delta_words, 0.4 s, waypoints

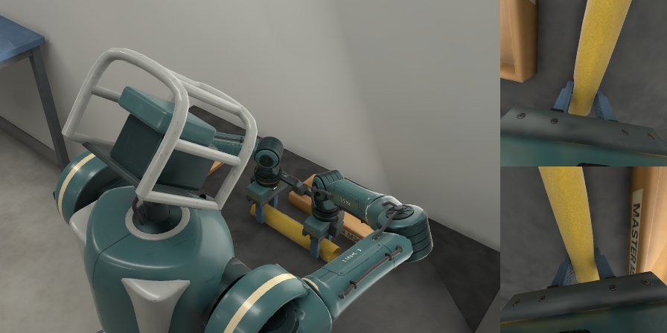R 182 1036 931, -1 100 0, 65 0 76, 37. L 49 1035 1049, -1 100 0, -66 0 -75, 37. Base. Camera 1050, 0 64 77, 100 -1 0

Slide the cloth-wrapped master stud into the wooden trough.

R right 3 up 38 away 1 tipaway 0 close 10 L right 2 up 38 tipaway 0 close 10 B500500500
